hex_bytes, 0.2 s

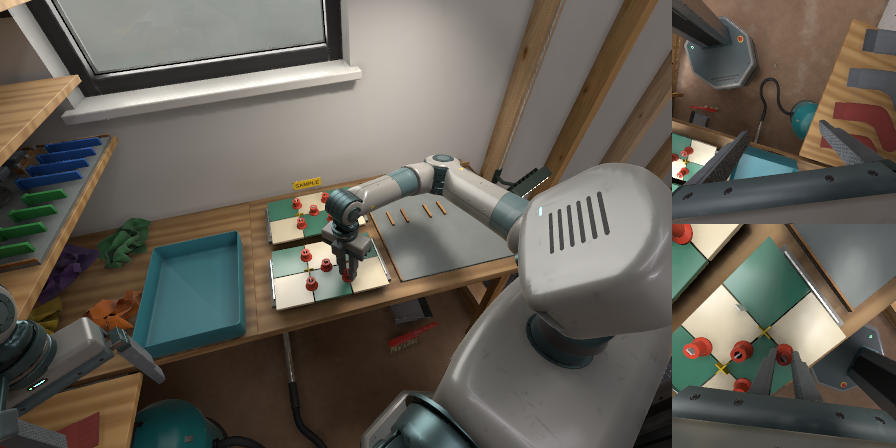R -11 747 547, 0 100 0, 81 0 -59, 27. L -372 502 137, 0 100 0, -76 0 -65, 128. Base. Camera 817, -4 70 71, 100 6 0

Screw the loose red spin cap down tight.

8008008008097FE802ACD800800800800800800000800800800
